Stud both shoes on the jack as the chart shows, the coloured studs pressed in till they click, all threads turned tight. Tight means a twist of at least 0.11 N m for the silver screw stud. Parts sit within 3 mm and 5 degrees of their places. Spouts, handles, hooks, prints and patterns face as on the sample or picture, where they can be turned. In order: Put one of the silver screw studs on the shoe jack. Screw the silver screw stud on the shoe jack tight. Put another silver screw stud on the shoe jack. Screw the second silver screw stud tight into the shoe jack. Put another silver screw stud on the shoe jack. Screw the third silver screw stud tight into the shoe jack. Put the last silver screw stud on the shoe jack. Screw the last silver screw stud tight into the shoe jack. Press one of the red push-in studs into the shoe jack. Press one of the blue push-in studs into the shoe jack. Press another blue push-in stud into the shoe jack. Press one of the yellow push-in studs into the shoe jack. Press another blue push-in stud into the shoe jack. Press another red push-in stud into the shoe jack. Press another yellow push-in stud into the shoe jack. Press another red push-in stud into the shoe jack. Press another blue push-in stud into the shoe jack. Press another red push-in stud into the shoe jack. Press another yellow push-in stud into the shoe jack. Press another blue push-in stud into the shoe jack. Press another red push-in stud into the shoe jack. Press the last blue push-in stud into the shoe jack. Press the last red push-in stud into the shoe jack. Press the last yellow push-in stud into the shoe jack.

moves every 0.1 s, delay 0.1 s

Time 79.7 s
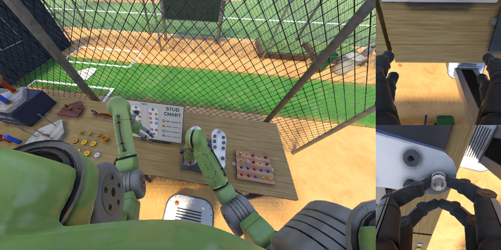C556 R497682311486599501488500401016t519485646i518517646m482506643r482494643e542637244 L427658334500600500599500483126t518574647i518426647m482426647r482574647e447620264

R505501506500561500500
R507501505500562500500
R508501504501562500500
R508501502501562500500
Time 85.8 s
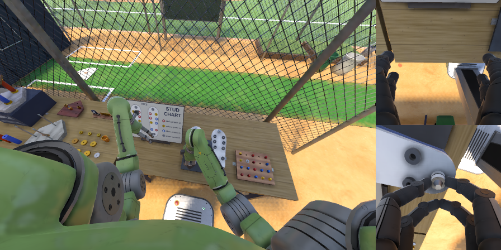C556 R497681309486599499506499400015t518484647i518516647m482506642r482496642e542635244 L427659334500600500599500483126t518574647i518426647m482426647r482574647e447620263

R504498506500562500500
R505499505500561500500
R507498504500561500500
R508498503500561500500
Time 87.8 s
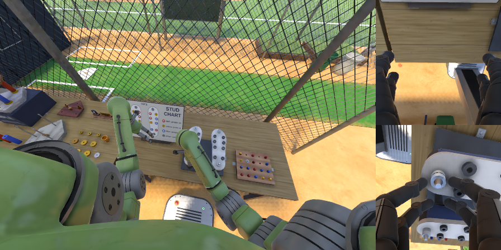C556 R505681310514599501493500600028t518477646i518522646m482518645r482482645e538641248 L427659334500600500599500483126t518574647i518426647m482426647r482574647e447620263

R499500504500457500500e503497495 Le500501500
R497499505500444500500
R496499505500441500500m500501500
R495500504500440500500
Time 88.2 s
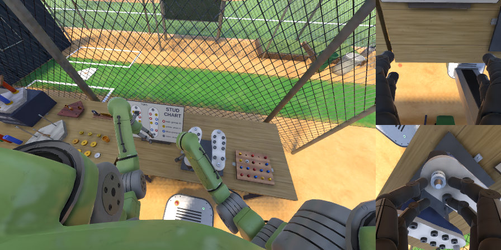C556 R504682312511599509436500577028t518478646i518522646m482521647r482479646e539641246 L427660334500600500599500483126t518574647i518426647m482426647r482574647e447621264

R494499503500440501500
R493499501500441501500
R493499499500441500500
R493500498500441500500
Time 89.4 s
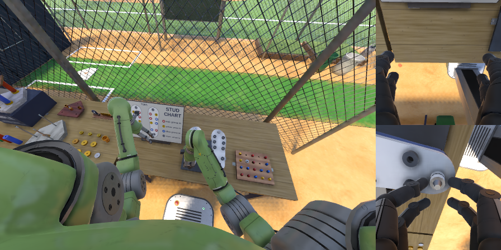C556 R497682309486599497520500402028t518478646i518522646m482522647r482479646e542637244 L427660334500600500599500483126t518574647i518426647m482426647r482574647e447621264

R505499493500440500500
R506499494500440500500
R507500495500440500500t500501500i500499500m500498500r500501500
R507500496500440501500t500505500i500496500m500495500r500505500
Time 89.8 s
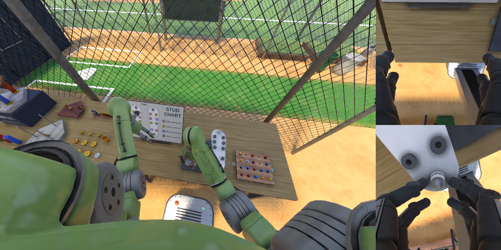C556 R499682306495599487593499463027t518478646i518522646m482521647r482479646e540630247 L427660334500600500599500483126t518574647i518426647m482426647r482574647e447621264

R508500497500442501500
R506499499500460500500t500505500i500496500m500495500r500505500
Rt500502500i500496500m500495500r500505500
R501499499501497500500t500499500i500496500
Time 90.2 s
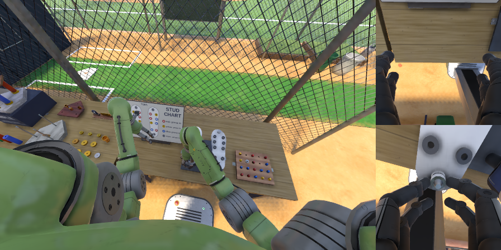C556 R502682305503599486598500519020t518482647i518519646m482516647r482484647e539626248 L427660334500600500599500483126t518574647i518426647m482426647r482574647e447621264

Rt500507497i500491497m500492497r500508497
Rt500516493i500480491m500481491r500519491
R500500499500502500500t500524489i500470484m500472484r500527484
R498499499500520500500i500470484m500478487r500522487
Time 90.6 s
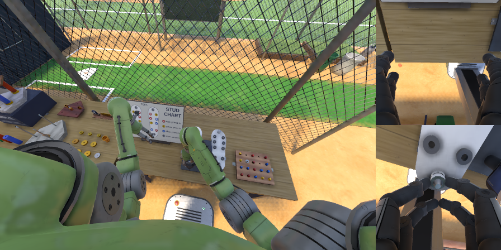C556 R502682305503599486598500519016t518484646i518516646m482506643r482494643e539626248 L427660334500600500599500483126t518574647i518426647m482426647r482574647e447621264

R495499500500544500500t500523489i500469484e502505499
R494499501500557500500e503508497
R494499502500560500500
R495499504500561500500
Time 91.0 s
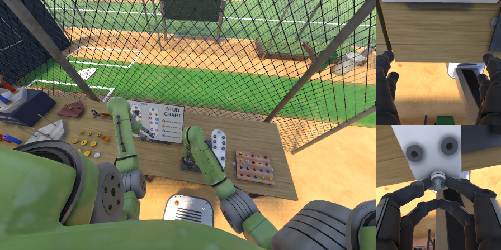C556 R499681306494599487590500457015t518484646i518516646m482505642r482495642e540628247 L427659334500600500599500483126t518574647i518426647m482426647r482574647e447620264

R496499505500561500500
R497499506501561500500
R499499506501561500500
R501499506500561500500
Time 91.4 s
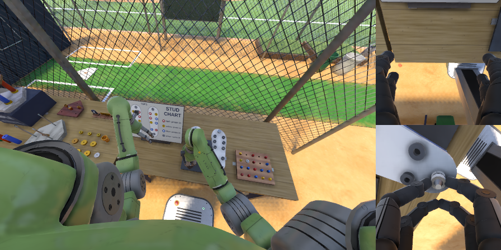C556 R497681309486599497523500403015t518484646i518516646m482505642r482495642e542634245 L427658334500600500599500483126t518574647i518426647m482426647r482574647e447620264

R502499506500561500500
R504499505500561500500
R506499505500561500500
R507499503500561500500
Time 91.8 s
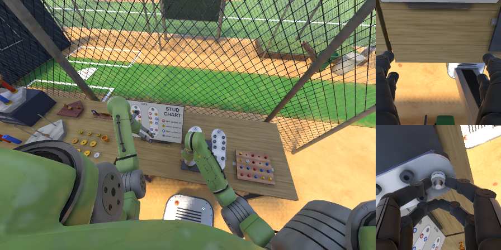C556 R498681312489599509438500421015t518484646i518516646m482505642r482495642e543638242 L427658334500600500599500483126t518574647i518426647m482426647r482574647e447620263

R508499502500560500500
R508499500500560500500
R508499498499561500500
R508499497499561500500
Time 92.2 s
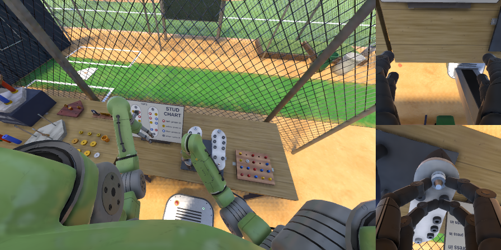C556 R501681314501599514400500510015t518484646i518516646m482505642r482495642e542640243 L427658334500600500599500483126t518574647i518426647m482426647r482574647e447620263

R508499495500561500500
R506499494500561500500
R505499492500560500500t500519492i500473487m500483491r500517491
R504499492500560500500t500508497i500488496m500492497r500508497
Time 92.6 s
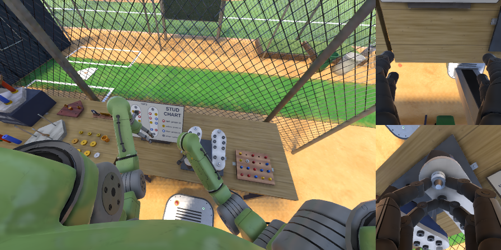C556 R505681312512599508445500584015t518485646i518517646m482505642r482495642e539641246 L427658334500600500599500483126t518574647i518426647m482426647r482574647e447620264

R502499491500559500500t500499500i500500501m500501500r500499500
R501499494500540500500t500499500i500501500
R501499497499517500500t500499499i500501499m500501499r500499499
Rt500498500i500502499m500502500r500498500
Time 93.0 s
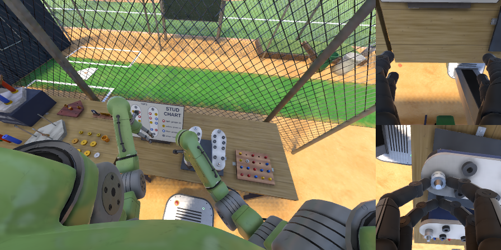C556 R505681309514599500500500600020t518482646i518518647m482507643r482493643e538640248 L427658334500600500599500483126t518574647i518426647m482426647r482574647e447621264

Rt500496499i500504499m500504500r500496500
Rt500497500m500503500r500497500
R500500499501498500500i500502500m500507501r500493501
R500500501501480500500i500500501m500509503r500491503
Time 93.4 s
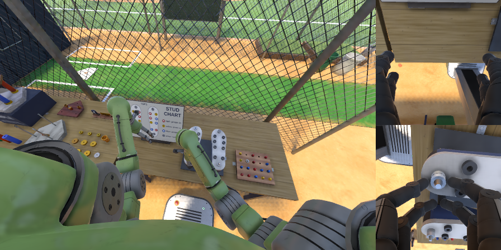C556 R505681309514599500500500600027t518479646i518522646m482511643r482489643e538640248 L427658334500600500599500483126t518574647i518426647m482426647r482574647e447620264

R499499505500456500500m500509503r500491503
R498499506500442500500m500507502r500493502e505498493
R497500506500440501500m500504501r500496501e506498491
R495500504500440501500
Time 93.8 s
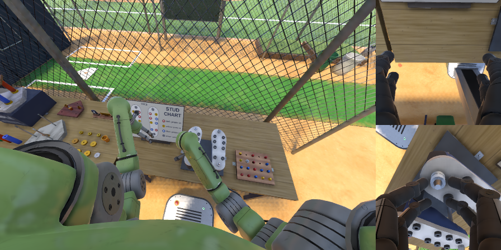C556 R504682312512599508440500580027t518478646i518522647m482520646r482480646e539641246 L427659334500600500599500483126t518574647i518426647m482426647r482574647e447621264

R494500502500439500500m500502501
R493499501501439500500r500499501
R493499500501440500500
R493499499500440500500
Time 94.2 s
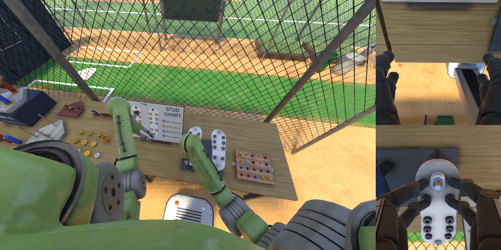C556 R501682314500599514400500503027t518478646i518522647m482522647r482478646e541641243 L427659334500600500599500483126t518574647i518426647m482426647r482574647e447621264

R494500496500440500500
R494500495500439500500
R495500493500439500500
R497499492500440500500
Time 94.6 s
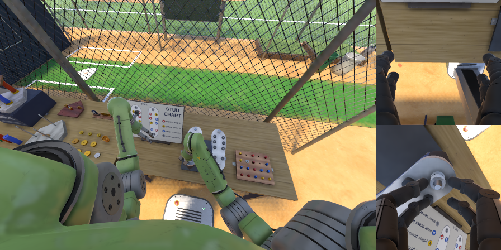C556 R497682312488599508444500417027t518478646i518522647m482522647r482478647e543639243 L427659334500600500599500483126t518574647i518426647m482426647r482574647e447621264

R498499492500440500500
R500500491500439500500
R502500491500439500500
R503499492500439501500
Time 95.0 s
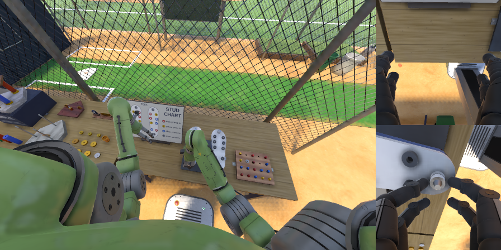C556 R497683309487599497519500402027t518478646i518522647m482522647r482478647e542637244 L427659334500600500599500483126t518574647i518426647m482426647r482574647e447621264

R504499493500439501500
R506500494501440500500
R507499495501439500500
R508499496500439500500
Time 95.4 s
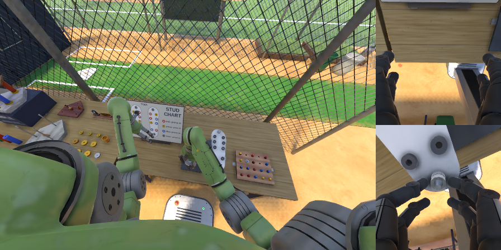C556 R499682306493599488588500453027t518478646i518522647m482522647r482478647e541632247 L427659334500600500599500483126t518574647i518426647m482426647r482574647e447621264

R509500497500439500500i500498500m500498500r500502500
R508500500500439500500t501506501i500493500m500492500r500508500
R508499501500441500500t501511501i500489500m500489500r500511500
R505499501500460500500t500502499i500495498m500495498r500505498
